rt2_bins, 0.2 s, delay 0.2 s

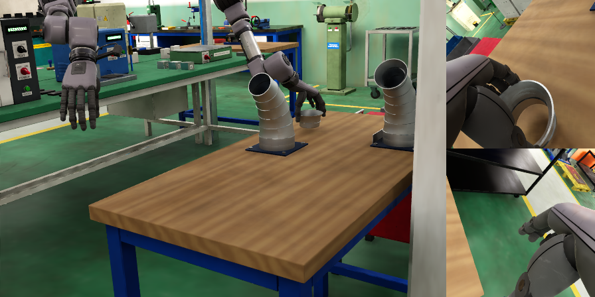R 623 0 215, 0 0 -100, 100 0 0, 96, tips 15 -12 123, 26 105 124, 5 106 125, -16 106 122, -40 102 103. L 66 646 55, -2 5 -100, 37 -93 -5, 83, tips 18 2 125, 25 -99 125, 5 -93 125, -16 -105 122, -40 -101 104. Base. Camera 1898 245 485, -96 5 -28, 7 100 -5

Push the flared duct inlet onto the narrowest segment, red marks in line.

0 128 128 128 128 128 128 0 128 128 128 128 128 128 128 128 128 128 128 128 128 128 128 147 123 164 134 142 105 74 128 128 128 128 128 128 128 128 128 128 128 128 128 128 128 128 128 128
